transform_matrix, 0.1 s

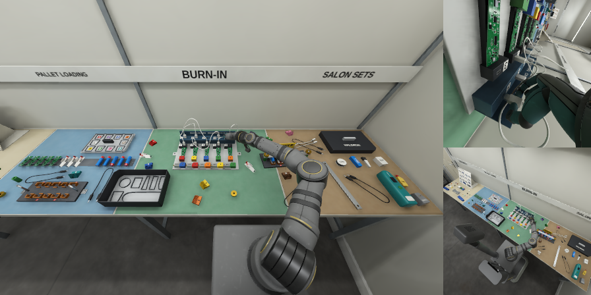R 696 108 67, 86 1 -52, 0 100 1, 5, tips 15 26 90, 16 49 93, 5 38 52. Base. Head 0 48. Camera 19 158 699, 67 0 -74, 0 -100 0
matrix: -0.516 -0.001 0.856 0.696 0.012 1.000 0.009 0.108 -0.856 0.015 -0.516 0.067; gripper: 0.005; thumb: 0.015 0.026 0.090; index: 0.016 0.049 0.093; middle: 0.005 0.038 0.052
base: 0.000 0.000 0.000
head: 0.000 0.839

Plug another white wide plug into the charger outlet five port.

matrix: -0.509 -0.001 0.861 0.696 0.034 0.999 0.022 0.110 -0.860 0.040 -0.508 0.067; gripper: 0.000; thumb: 0.016 0.033 0.087; index: 0.017 0.041 0.088
